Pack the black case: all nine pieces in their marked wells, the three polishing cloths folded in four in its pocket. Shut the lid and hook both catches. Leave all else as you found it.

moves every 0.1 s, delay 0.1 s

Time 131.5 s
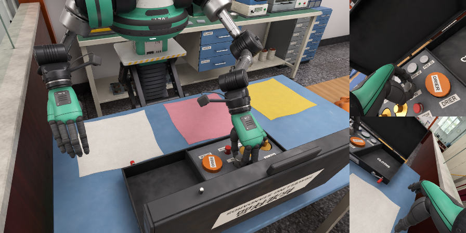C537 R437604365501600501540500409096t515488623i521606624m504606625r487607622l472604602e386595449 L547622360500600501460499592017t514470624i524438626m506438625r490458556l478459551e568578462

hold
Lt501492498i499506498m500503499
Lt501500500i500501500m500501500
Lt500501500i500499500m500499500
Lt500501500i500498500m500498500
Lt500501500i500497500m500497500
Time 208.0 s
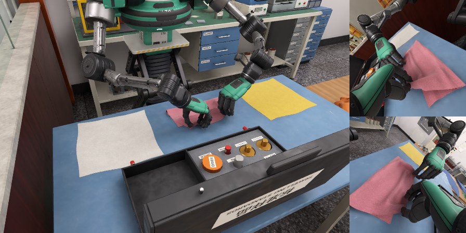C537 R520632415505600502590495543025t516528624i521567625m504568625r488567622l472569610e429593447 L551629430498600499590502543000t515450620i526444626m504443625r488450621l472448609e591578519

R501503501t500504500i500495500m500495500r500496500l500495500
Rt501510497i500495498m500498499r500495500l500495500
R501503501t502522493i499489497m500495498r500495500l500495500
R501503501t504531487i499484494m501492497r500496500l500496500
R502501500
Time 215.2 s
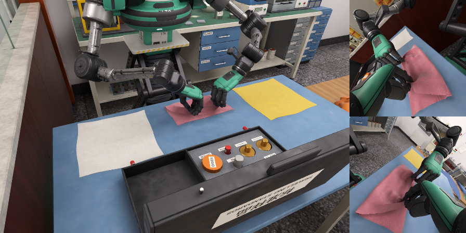C537 R516627427505600502590495543000t515549620i523558626m505550623r488551622l473553609e421595451 L546628441498600499590502543000t515450620i526444626m504443625r488450621l472448609e594578528

R502503494 L503503494
R502501496 L502502497
hold
R500500500
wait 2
R499499500t503519490 L501499500
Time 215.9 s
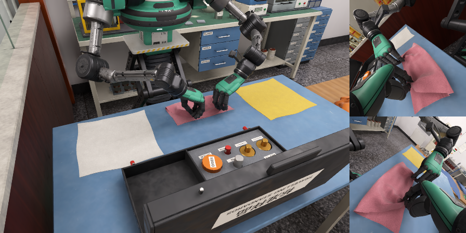C537 R517629425505600502590495543000t515549620i523558626m505550623r488551622l473553609e422595450 L547629439498600499590502543000t515450620i526444626m504443625r488450621l472448609e593578527

R498499499t502512494i498485494m500500499r500502500l500502501 L503499501t503488494i495514494m501507497r499498500l500498500
R497500498t501496502i498495498m499507502r500507500l499507501 L504499501t501504502i496504498m500501499r499492500l500494500
R496500498t500487504i498500499m499508502r500508500l500507500 L503500502t500513505i497499500m500499500r500492500l500493500
R496499498t500479505i498506500m500512503r500507499l500511500 L502500501t501521505i497492500m500494500r501492500l500491500
R497499498t501484504i499501500m500507502r500504500l500504500 L502500501t502517504i497497499m500499499r500496500l500496500
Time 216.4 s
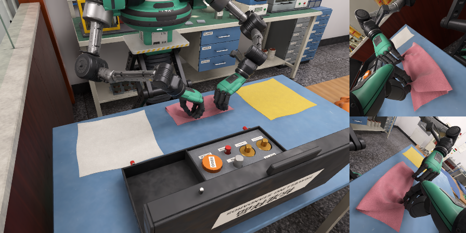C537 R516628425505600502590495543006t515538623i521560625m504558624r488558622l472561609e421595450 L549629440498600499590502543005t515461624i522442626m504441625r488442621l472440609e594578528

R497500498t500487501i500506500m500510501r500507500l500507500 L503499501t501513501i498492500m500494500r500493500l500492500
R497500498t500498500i500501500m500502500r500504500l500502500 L503499502t500502500i500499500m500499500r500497500l500497500
R496499499t500495500i500506500m500506500r500508500l500507500 L503499502t500504499i500494500m500494500r500493500l500493500
R496499499t500500499i500502500m500501500r500503500l500502500 L503500501t499500500i500498500m500498500r500497500l500498500
R497499498t500494500i500507500m500507500r500507500l500507500 L504500501t500506500i500493500m500493500r500492500l500493500
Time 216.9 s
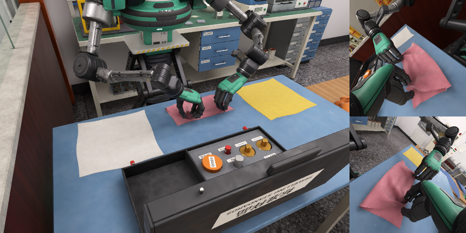C537 R514628424505600502590495543024t515527625i521566626m504566625r488566621l472568609e420595450 L550629440498600499590502543022t515472624i521435625m504435625r488435621l472433609e594577529

R497500498t500499500i500501500m500501500r500501500l500501500 L504500501t500502500i500498500m500498500r500498500l500497500
R497500498t500494500i500506500m500506500r500506500l500506500 L503499501t500507500i500493500m500493500r500493500l500493500
R497499499t500498500i500501500m500501500r500502500l500502500 L503499501t500501500i500499500m500499500r500499500l500499500
R497499498t500493500i500507500m500507500r500507500l501508500 L503499502t500506500i500494500m500493500r500494500l500494500
R497499498t500499500i500501500m500501500r500502500l501502500 L503499502t500502500i500499500m500498500r500499500l501498500
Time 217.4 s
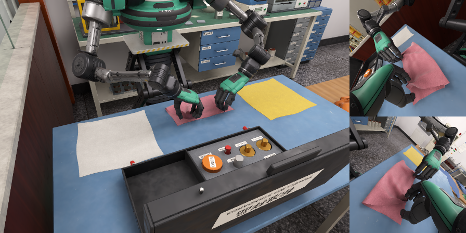C537 R512628423505600502590495543036t515521624i521572626m504572625r487573622l472575610e419594450 L552629441498600499590502543034t515478625i521429625m504429625r488428621l472426609e595577530

R497500498t500494500i500506500m500506500r500506500l500506500 L503499501t500507500i500493500m500493500r500493500l501493500
R497500499t500493500i500507500m500507500r500507500l500507500 L503500501t500506500i500494500m500494500r500494500l500494500e503496501
R498500499 Lm500495500l500495500
hold
hold
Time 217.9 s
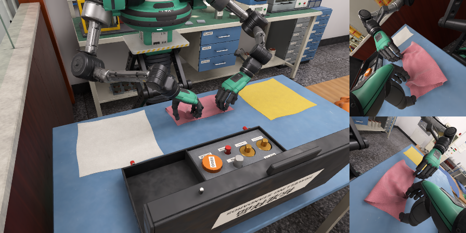C537 R511628422505600502590495543053t515513624i521581626m504581626r487581622l473584610e418594450 L553629441498600499590502543050t515485625i521421625m504421625r488420621l473418609e595575530

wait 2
R500499500l500499500 L500499500
R500498500 L500497500t500501500
R500496500 L500495500
R500494501t500501500i500499500m500499500r500499500 L501494501
R500492501e503501500 L502493501
R501490501r500498500l500499500 L502491501i500499500m500499500r500499500l500499500
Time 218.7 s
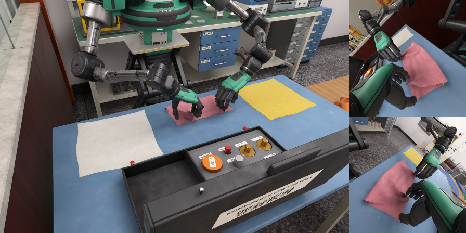C537 R511626422505600502590495543053t515513624i521581626m504581626r487581622l473583610e418594449 L553627442498600499590502543050t515486625i521421625m504421625r488420621l473418609e596575530

R502489503r500499500 L503489502500496500500
R503489504i500499500 L504487502500492500500
R504489506t500501500 L505487502500489500500
R506490507 L505488502500488500500t500501500
R507492508500500501500m500499500 L506489503500486500500
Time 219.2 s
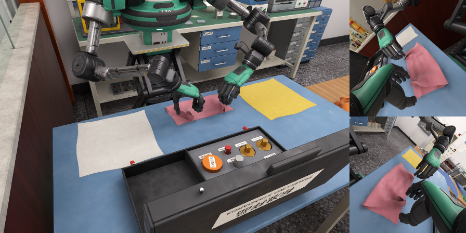C537 R513621424505600502590495542052t515514624i521580626m504580626r487580622l473582610e419594449 L555622442498600499586502551051t515486625i521420625m504420625r488419621l472417609e598572533

R508494509i500499500r500499500l500499500 L507488503500485500500
R508495510t500501500 L507488503500484500500
R508496509 L507489503500483501500i500499500m500499500r500499500l500499500
R508496509m500499500 L507489503500482501500
R509497510i500499500r500499500 L508489503500481500500
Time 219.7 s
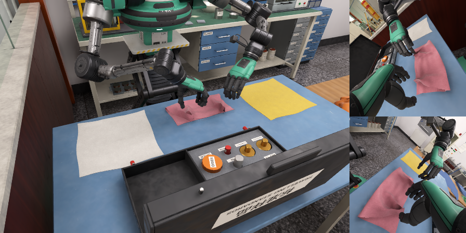C537 R516618428504600502590496542050t515515624i521579626m504579626r487579622l472581610e422594448 L559616444499600499568502573052t515487625i521420625m504420625r488419621l472417609e600567540

R509498511t500501500 L508490504500480500500
R508499510l500499500 L508490504500480500500t500501500
R508499510m500499500 L508490504500480500500
R508500510i500499500r500499500 L508489504500480500500
R508501510t500501500 L508489504500480500500
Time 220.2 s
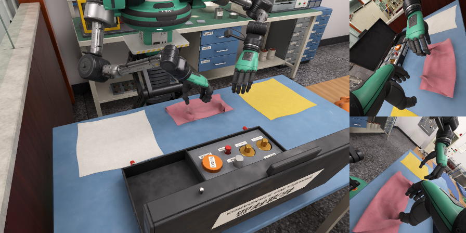C537 R521618433504600502590496543048t515515624i521578626m504578626r488579622l472580610e425595449 L563611445499600498539502592053t515487625i521419625m504419625r488419621l472417609e602561547

R508502510499500501500l500499500 L508490505500480500500i500499500
R508504510t500501500m500499500 L508490505500481500500
R507506509i500499500r500499500 L508490504500482500500
R506508508t500501500 L508491504500482501500
R505510507 L508490505500483500500t500501500m500499500r500499500l500499500
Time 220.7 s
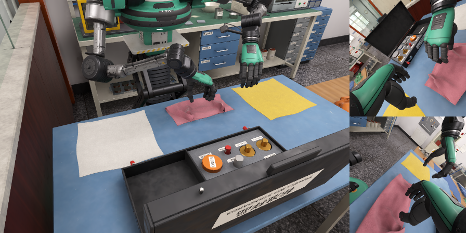C537 R525619438503600501590497543046t515516624i521577626m504577625r488578622l472579610e428596450 L567605448500600498505502600054t515488625i521419625m504419625r488419621l472416609e603557550

R503511506 L508490506500485500500
R502511505 L507490505500486500500
R501511503 L506491505500488500500
R501510502 L505492504501491500500
R500508501 L504493504501493500500
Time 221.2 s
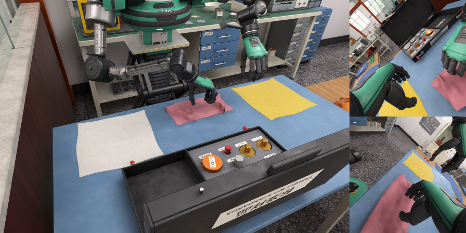C537 R527625441503600501590497543045t515517624i521576626m504577625r488577622l472579610e428598453 L571600450501600498477502597055t515488625i521419625m504418625r487418621l472415609e603554552

R500506501 L502495503500495500500
R500504500 L502497502500497500500
R500502500 L501498501
hold
hold
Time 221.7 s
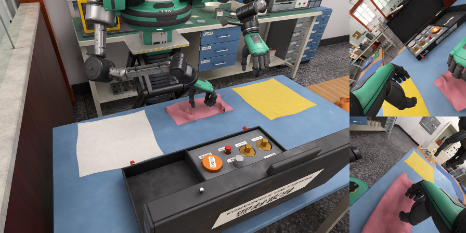C537 R527628441503600501590497542045t515517624i521576626m504577625r488577622l472579610e428598453 L573598451501600499470502595055t515488625i521419625m504418625r487418621l472415609e604553552

hold
R500500500t500499500i500501500m500501500r500502500l500501500
R500501500t500498500i500503500m500502500r500503500l500502500
R500503500t500497500m500503500l500503500
R500503501t500498500
R500504501t500497500i500503500m500503500r500502500l500503500
R500504500r500502500
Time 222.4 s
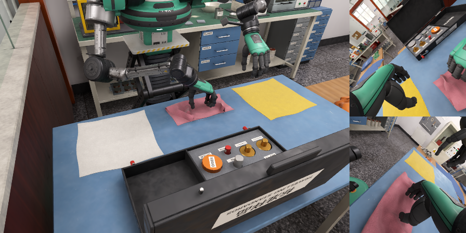C537 R527629441503600501590497542050t515514624i521579626m504580626r488580622l472582610e427598454 L573598451501600499471501596055t515488625i521419625m504418625r487418621l472415609e604553552

R499504500t500496500i500503500m500503500r500503500l500503500
R499503500t500498500
R500503500t500498500i500502500m500502500r500502500
R500503500
R500503500
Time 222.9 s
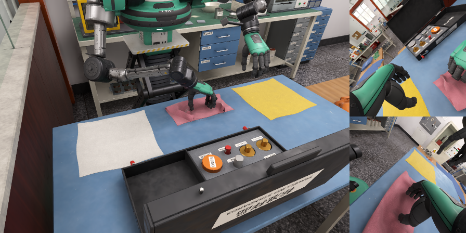C537 R527631441503600501590497543057t515511624i521583626m504583625r487583622l472586610e427599454 L573598451501600499471501596055t515488625i521419625m504418625r487418621l472415609e604553552

hold
R500501500
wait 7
R500501500
R500503500
R500504500
hold
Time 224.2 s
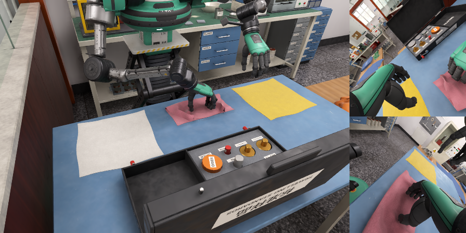C537 R527632441503600501591497542058t515510624i521583626m504583625r487583622l472586610e427599454 L573598452501600499471501596055t515488625i521419625m504418625r487418621l472415609e604553552

hold
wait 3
Rt500502500i500498500m500498500r500498500l500498500
R500503500t500506500r500495500l500495500
R501503501t501516498i500493499m500496499
R503503501t501528495i500488498m500493498r500496500l500496499
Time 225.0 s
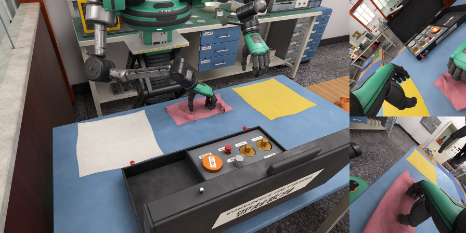C537 R527632441502600501591497542056t515511624i521582626m504582625r487580622l472582610e427599454 L572598452501600499471501596055t515488625i521419625m504418625r487418621l472415609e604553552

R503503502t503535491i500483497m500490498r500496500l500496499
R503502502t502525494i500486498m500489499r500494500l500494500
R502502502t499485504i500503501m500499501l500497500
R502502501i500509502m500503502r500499500l500499500
R502502501t498479506i500510503m500503503r500499500l500499500
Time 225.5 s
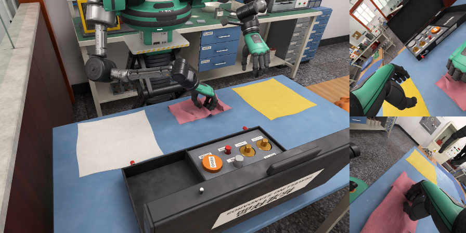C537 R529633442503600501590497542019t516535621i521567624m504571624r488573622l472576609e428599454 L573598452501600499471501596055t515488625i521419625m504418625r487418621l472415609e604553552

R502504501t499489502
R501504501t499496501i500498500m500497500r500497500l500497500
R501504501t500503500i500496499r500494500l500494500
R501504501t500512498i500492498m500497499
R501504501t501522494i500489497m500495498
